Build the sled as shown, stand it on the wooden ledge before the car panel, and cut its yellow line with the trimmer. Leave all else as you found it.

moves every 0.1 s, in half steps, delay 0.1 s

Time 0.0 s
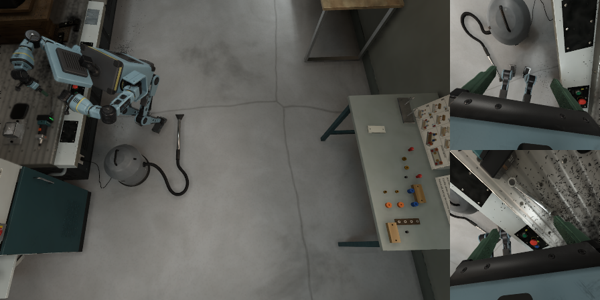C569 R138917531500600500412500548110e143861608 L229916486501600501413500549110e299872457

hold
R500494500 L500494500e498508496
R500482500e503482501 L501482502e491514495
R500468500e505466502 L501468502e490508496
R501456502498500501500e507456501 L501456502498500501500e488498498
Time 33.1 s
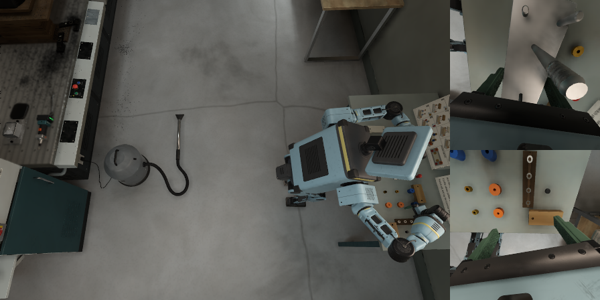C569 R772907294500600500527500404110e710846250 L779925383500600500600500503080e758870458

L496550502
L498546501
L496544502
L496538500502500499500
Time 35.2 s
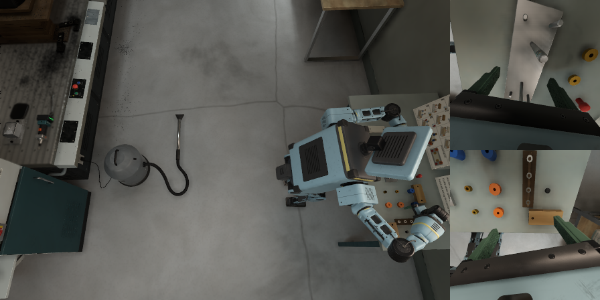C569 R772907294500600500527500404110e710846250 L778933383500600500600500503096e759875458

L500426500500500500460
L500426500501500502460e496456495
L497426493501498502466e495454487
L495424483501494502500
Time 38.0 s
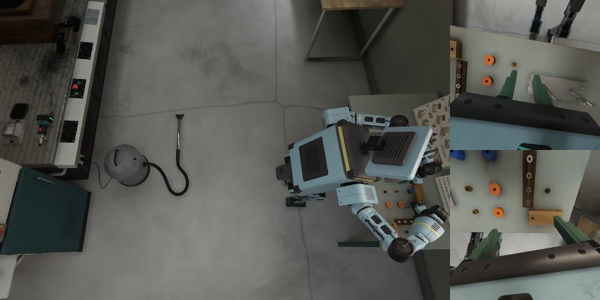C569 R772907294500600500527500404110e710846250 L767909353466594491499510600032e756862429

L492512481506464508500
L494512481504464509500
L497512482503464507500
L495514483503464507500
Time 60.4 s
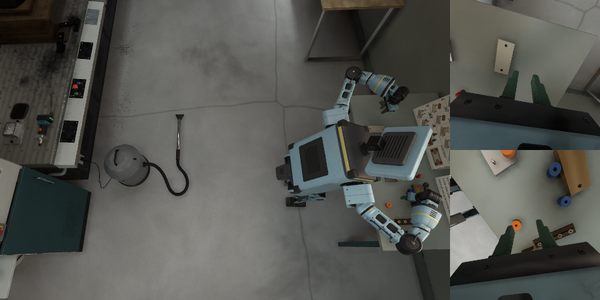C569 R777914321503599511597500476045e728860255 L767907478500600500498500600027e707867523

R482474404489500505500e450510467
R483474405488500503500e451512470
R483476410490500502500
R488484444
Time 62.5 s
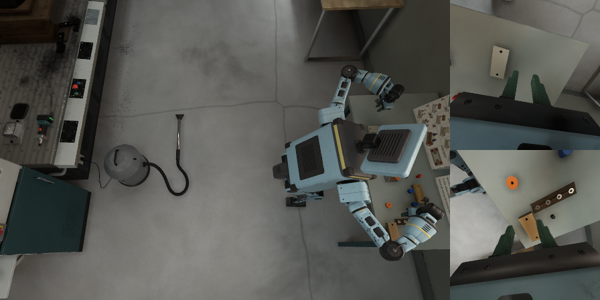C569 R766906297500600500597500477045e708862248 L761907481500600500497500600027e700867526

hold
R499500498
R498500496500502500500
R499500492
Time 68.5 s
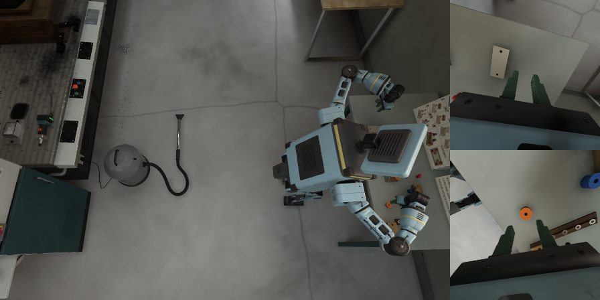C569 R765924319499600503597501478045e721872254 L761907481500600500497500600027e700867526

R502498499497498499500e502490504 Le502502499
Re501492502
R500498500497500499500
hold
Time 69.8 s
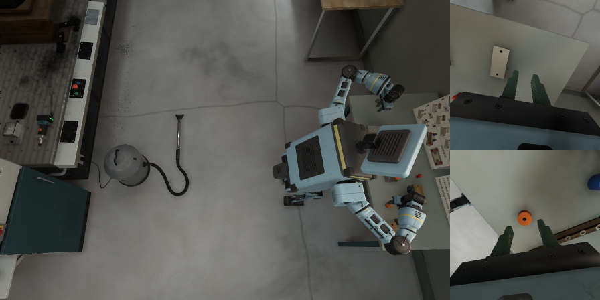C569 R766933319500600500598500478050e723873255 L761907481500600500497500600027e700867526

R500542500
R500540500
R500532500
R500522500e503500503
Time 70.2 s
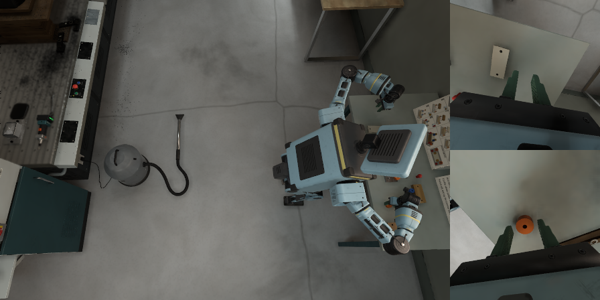C569 R766943319500600500598500478050e723877255 L761907481500600500497500600027e700867526

R500512500
hold
hold
R500498500500500500460
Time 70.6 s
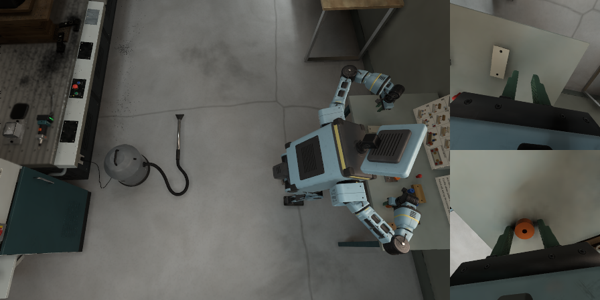C569 R766946319500600500598500478050e724877256 L761907481500600500497500600027e700867526

R500500500500500500460
R500500500500500500460
R500500500500500500490
R500496500500500500490
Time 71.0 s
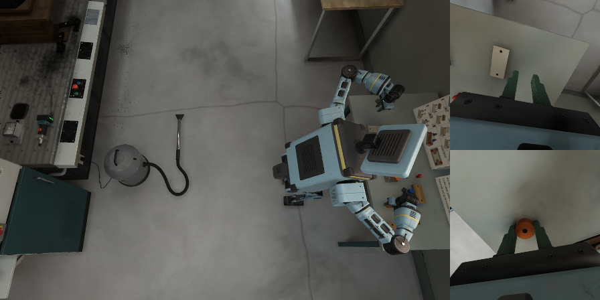C569 R766946319500600500598500478034e724877256 L761907481500600500497500600027e700867526

R500476500500500500490
R500450500
R500424500
R500408504
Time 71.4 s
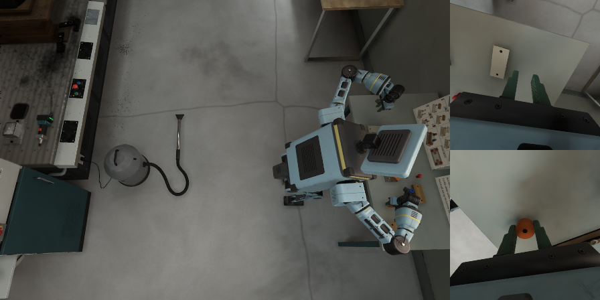C569 R766940319500600500598500478034e723875255 L761907481500600500497500600027e700867526

R505408524
R511420547e535458533
R514444572e554460553
R519464589e563472565
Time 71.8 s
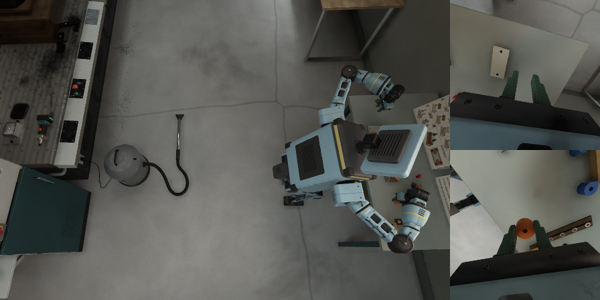C569 R767921324500600500598500478034e726868259 L761907481500600500497500600027e700867526

R520478598e564480573
R521482599e560480579
R521482599e552478580
R519480600
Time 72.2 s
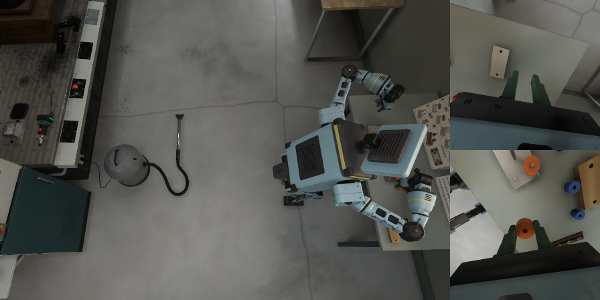C569 R772915345500600499598500478034e741862275 L761907481500600500497500600027e700867526

R519480600
R521480599
R520484598e530488589
R520482598502500499500e523484592
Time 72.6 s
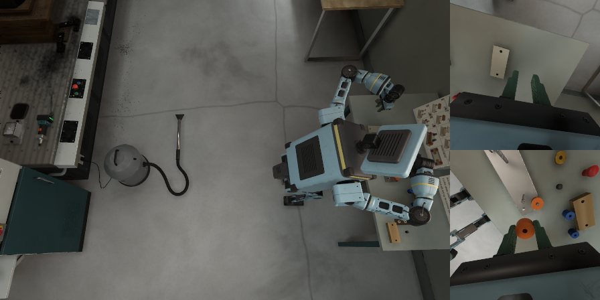C569 R776910367500600499598500478034e751859295 L761907481500600500497500600027e700867526

R521482599e517488595
R520484598e512494597
R521484599e505494602
R520492596e500502601
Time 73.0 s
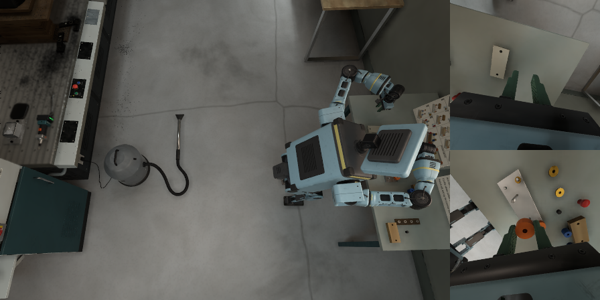C569 R781906389500600500598500478034e755856316 L761907481500600500497500600027e700867526

R517518577e499514582
R512548556e499522555
R507566527e504532526
R503572507e507536501
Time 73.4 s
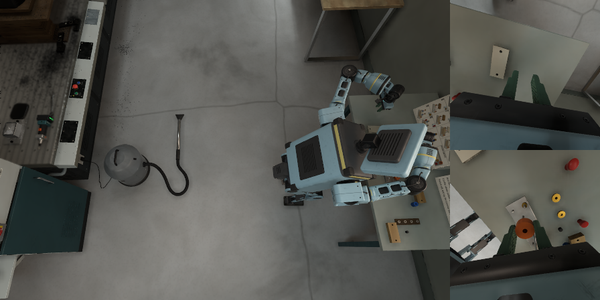C569 R785910406500600500598500478034e755858335 L761907482500600500497500600027e700867526

R502574499
R500568500
R500544500
hold
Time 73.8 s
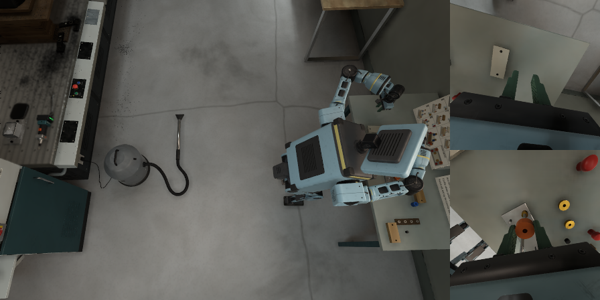C569 R785926407500600500598500478034e757867335 L761907481500600500497500600027e700867526

hold
R499500498
R500502500
R501512502
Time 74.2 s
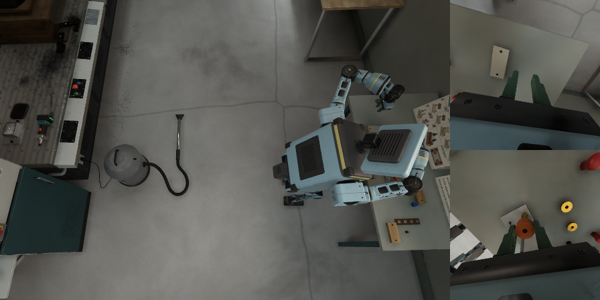C569 R785928407500600500598500478034e757868335 L761907481500600500497500600027e700867526

R502520504
R501518502
R501512502
R500510500
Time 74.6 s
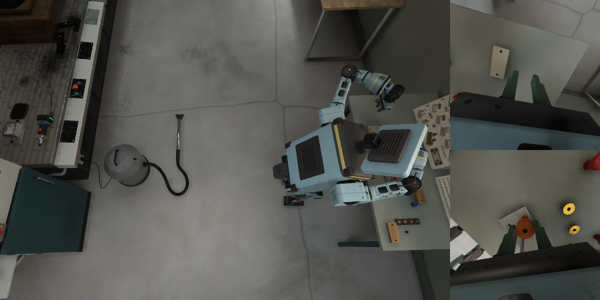C569 R785931408500600500598500478034e757870336 L761907481500600500497500600027e700867526

R500514500
R500526500
R500536500
R500530500
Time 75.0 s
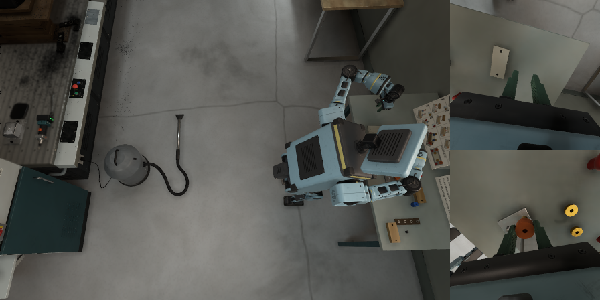C569 R785935408500600500598500478034e757872336 L761907481500600500497500600027e700867526

R500518500
R500508500
hold
hold
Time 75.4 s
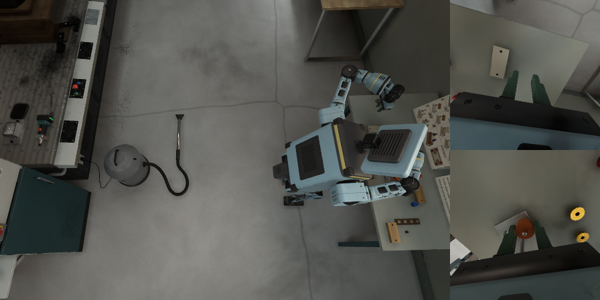C569 R785939408500600500598500478034e757875336 L761907481500600500497500600027e700867526

R500500500500500500511
hold
hold
hold
R500484500e499480503
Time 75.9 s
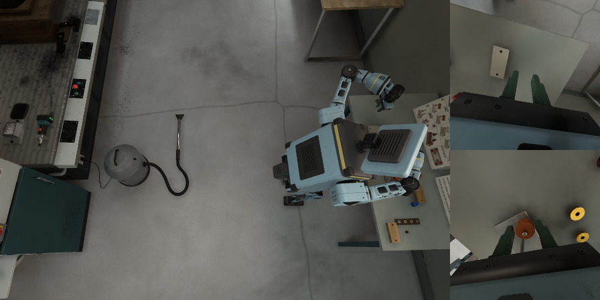C569 R785939408500600500598500478045e757875336 L761907481500600500497500600027e700867526

R500452500e498464501
R498428501
R498422501
R500422500500500500485
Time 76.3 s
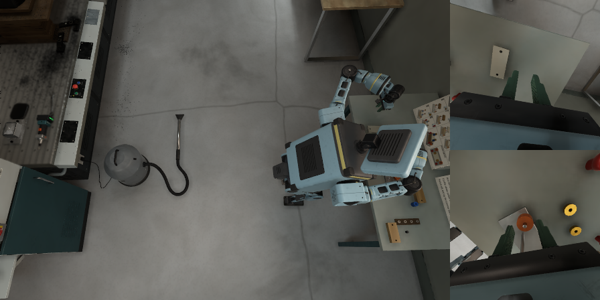C569 R785930408500600500598500478045e757869336 L761907481500600500497500600027e700867526

R500424500
R501436480500506500500
R501458445500514500500e500468448
R505478416500522500500
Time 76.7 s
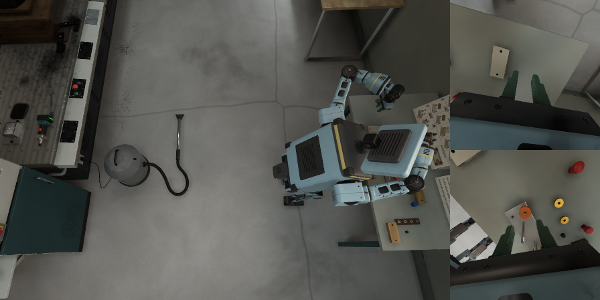C569 R785914406501600500597499476045e756861334 L761907482500600500497500600027e700867526

R504492403500526500500
R502498400499528503500
R502498400499528503500e490494411
R503498402498528501500e483494410
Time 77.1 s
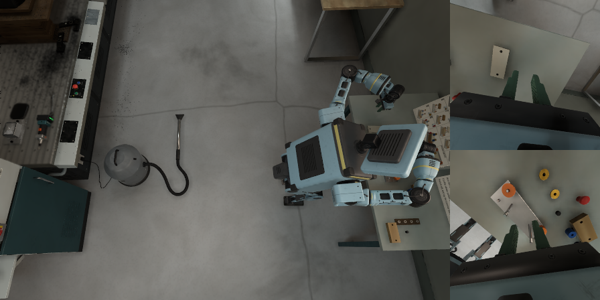C569 R786911386501600500591499458030e755858315 L761907481500600500497500600027e700867526

R503498402500526500500e480498415
R502498400500526500500e473498414
R502500400498528501500e471504419
R503498402499528503500e466502423
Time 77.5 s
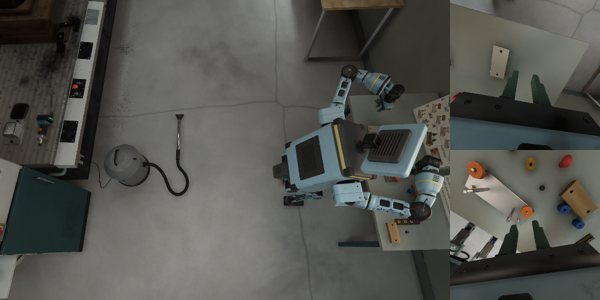C569 R786911364501600500580499440030e750857295 L761907481500600500497500600027e700867526

R503498402501526502500
R502498400500526500500
R502498400498528501500
R502498400498528501500
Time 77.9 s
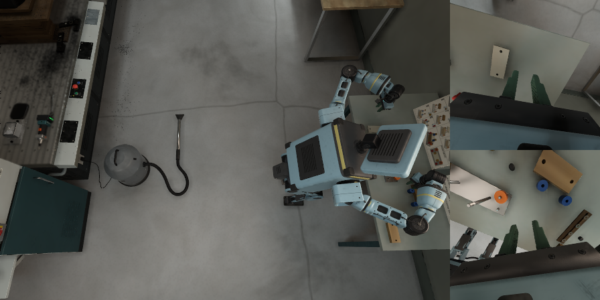C569 R786910342500600500566500425030e742859278 L761907481500600500497500600027e700867526

R503498402500528500500e456504445
R503498402500528500500e452504446
R503500402500526500500e454510452
R503510402498528501500e457512457
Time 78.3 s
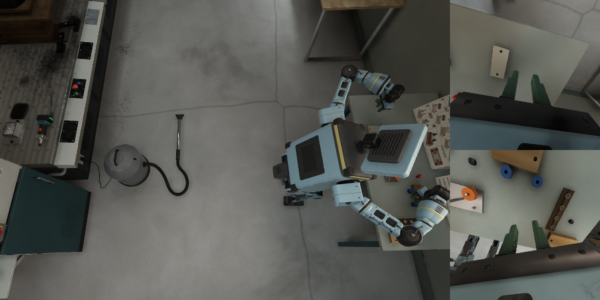C569 R787910320500600500548500412030e732861265 L761907481500600500497500600027e700867526

R503520406498532501500
R502534419500528500500
R502550436500518500500
R503558454500510500500
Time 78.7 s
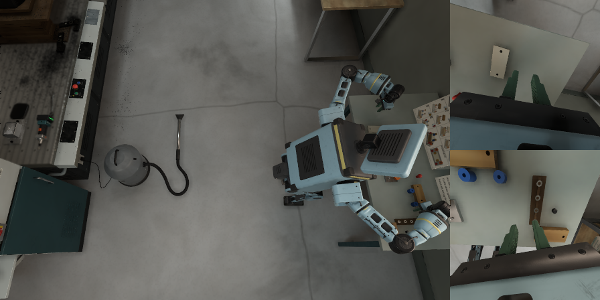C569 R787914300500600500528500404030e723865256 L761907481500600500497500600027e700867526

R501566471
R500570485
R500572494e504518498
R498556496
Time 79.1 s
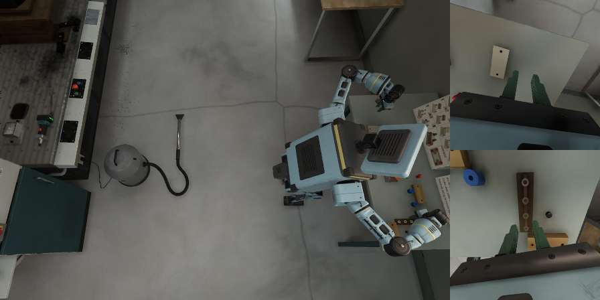C569 R787929292500600501524501403030e720871254 L761907481500600500497500600027e700867526

R500524500
R500504500
hold
hold
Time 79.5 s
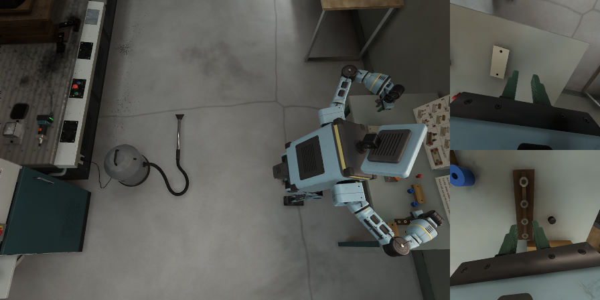C569 R787936292500600500524500403030e720872254 L761907481500600500497500600027e700867526

R498522501
R496542502498500501500
R496538500
R500522500
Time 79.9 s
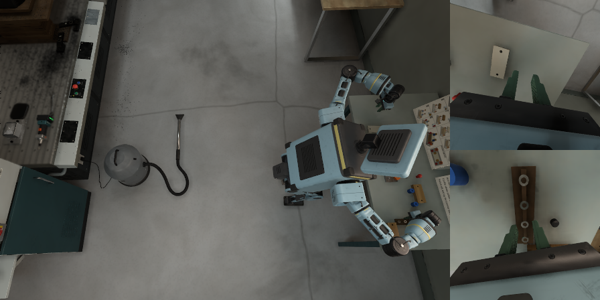C569 R786941292499600500524500403030e721874254 L761907481500600500497500600027e700867526

R500510500
hold
hold
R500500500500500500470
hold
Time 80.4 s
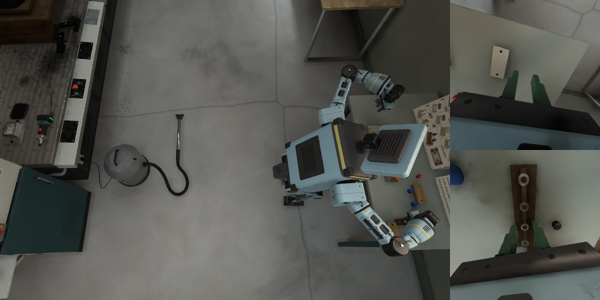C569 R786943292500600500524500403030e721875254 L761907481500600500497500600027e700867526

hold
hold
R500496500
R500476500
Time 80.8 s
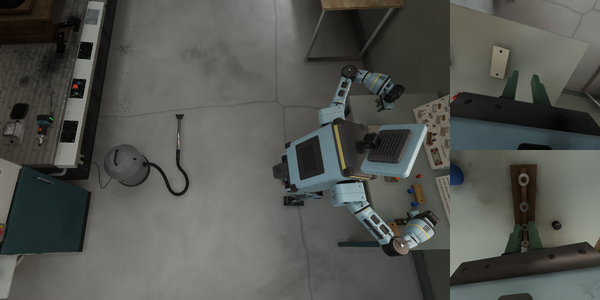C569 R786943292500600500524500403014e721875254 L761907481500600500497500600027e700867526

R500456506500502500500
R500454537500508500500
R498464570500512500500e528478521
R500478591500516500500e541480531
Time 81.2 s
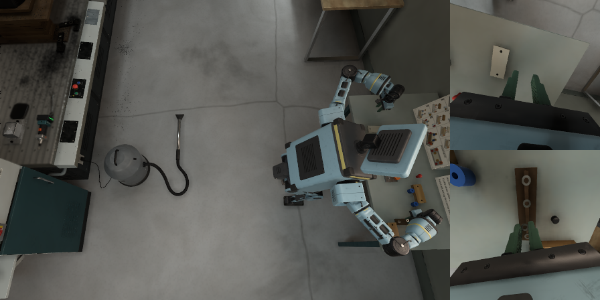C569 R786936295500600500521500402014e721873254 L761907481500600500497500600027e700867526

R502486599500518500500e545484540
R498490600500518500500e548490543
R500488600502518499500e548486549
R500490600502518499500
